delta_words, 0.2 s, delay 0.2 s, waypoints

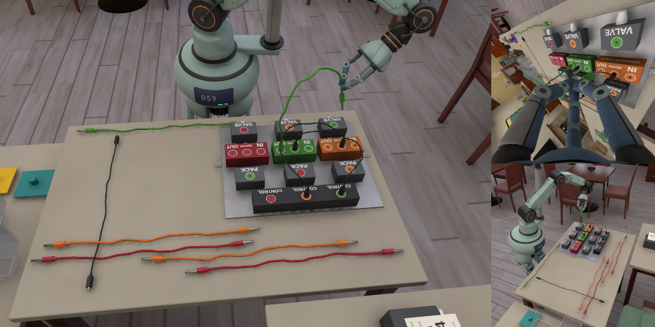R 302 664 877, -66 72 -20, 64 41 -64, 0, tips 0 -7 147, 3 3 147, -8 6 148. Base. Camera 884, 1 76 65, 100 -1 0

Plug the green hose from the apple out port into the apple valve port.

R right 8 down 61 away 10 tipaway 9 cw 1 tipleft 8 open 17t500519489i480487484m523485482 B500500500
